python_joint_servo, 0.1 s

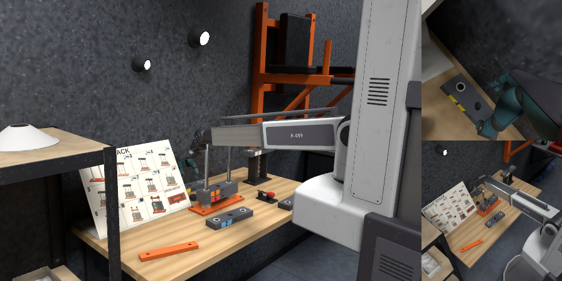R joints 1 79 270 2 -43 -20, 895 -4 79, 2 -17 -99, 97 25 -2, 78, tips 15 1 122, 24 94 122, 6 94 123, -8 32 78, -18 32 70. Torso joints 700. Base. Camera -400 883 586, 77 -60 -21, -61 -79 2
arm.servo_j([0.017, 1.386, 0.270, 0.037, -0.743, -0.347])
arm.gripper.move(0.078)
arm.move_thumb(0.015, 0.001, 0.122)
arm.move_index(0.024, 0.094, 0.122)
arm.move_middle(0.006, 0.094, 0.123)
arm.move_ring(-0.008, 0.032, 0.078)
arm.move_little(-0.018, 0.032, 0.070)
torso.move(0.700)
base.move(0.000, 0.000, 0.000)

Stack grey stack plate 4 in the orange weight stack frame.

arm.servo_j([0.017, 1.354, 0.275, 0.042, -0.705, -0.352])
arm.move_middle(0.006, 0.095, 0.123)
arm.move_ring(-0.008, 0.031, 0.078)
arm.move_little(-0.017, 0.032, 0.071)
